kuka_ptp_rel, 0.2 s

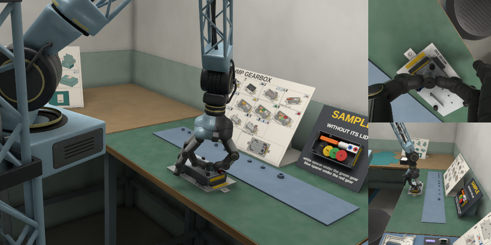R joints 45 39 26 127 -42 23 -106, 531 -194 55, 1 2 -100, -52 86 1, 21, tips 0 -24 157, 30 95 176, 0 20 159, -30 95 176. Torso joints 539. Camera -465 -759 579, 79 53 -32, 57 -82 5

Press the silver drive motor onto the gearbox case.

PTP_REL {A1 0.03, A2 -0.19, A3 0.17, A4 0.07, A5 0.15, A6 0.13, A7 -0.01}
GRIP(20.9)
SET_thumb({thumb_x 0.0, thumb_y -1.1, thumb_z 0.5})
SET_middle({middle_x 0.0, middle_y 1.3, middle_z -1.5})
